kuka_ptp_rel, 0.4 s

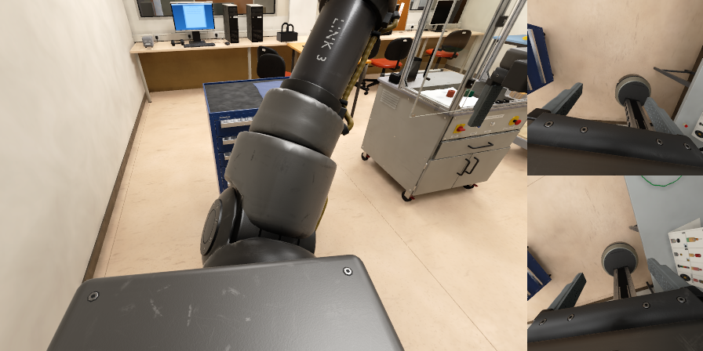R joints 159 -4 -138 95 -25 64 -162, 454 -33 475, 0 0 -100, 0 -100 0, 110. L joints -27 147 37 90 -84 48 125, 487 403 465, 1 0 -100, 0 -100 0, 110. Torso joints 754. Base. Head 84 38. Camera 58 87 663, 8 78 -62, 99 -10 0

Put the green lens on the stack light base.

R: PTP_REL {A1 0.23, A2 0.13, A3 0.07, A4 0.24, A5 -0.03, A6 -0.01, A7 0.04}
L: PTP_REL {A1 0.04, A2 -0.10, A3 0.14, A4 0.23, A5 0.07, A6 -0.09, A7 0.26}
SET_base({forward 0.2, left 0.0, turn_left -7.41})
